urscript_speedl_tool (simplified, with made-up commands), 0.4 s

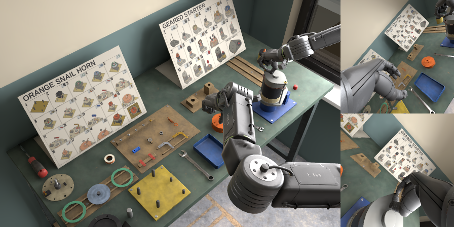R 364 984 1111, -3 100 7, -66 -7 75, 0, tips 17 30 89, 17 47 88, 6 36 60, -9 34 53, -18 33 48. L 138 891 794, 0 100 0, 44 0 -90, 37, tips 13 -14 105, 20 -64 105, 6 -64 106, -8 -34 55, -18 -32 50. Base. Camera 1164, -1 74 67, 100 1 0

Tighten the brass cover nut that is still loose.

right: speedl(in_tool([0.000, 0.000, 0.000, 0.00, 0.00, 0.00]), a=5)
right: rq_move(223)
right: set_thumb([-0.007, -0.047, 0.025])
right: set_index([-0.010, 0.045, 0.028])
right: set_middle([0.000, 0.000, 0.007])
right: set_ring([0.000, 0.000, 0.006])
right: set_little([0.000, 0.000, 0.004])
left: speedl(in_tool([0.000, -0.001, 0.001, 0.00, 0.00, 0.00]), a=5)
left: rq_move(139)
left: set_thumb([0.000, 0.000, 0.000])
left: set_index([0.000, 0.000, 0.000])
left: set_middle([0.000, 0.000, 0.000])
left: set_ring([0.000, 0.000, 0.000])
left: set_little([0.000, 0.000, 0.000])
set_base([0.000, 0.000, 0.000])
